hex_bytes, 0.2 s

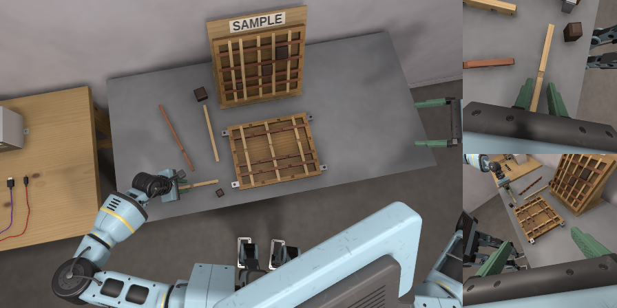R 545 763 263, -81 58 11, 16 3 99, 110. L -182 1064 114, 41 91 8, 19 0 -98, 27. Base. Camera 1113, 0 98 22, 100 0 0

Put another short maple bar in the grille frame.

8008008008008008000007D37EE8858047E0802C16800800800
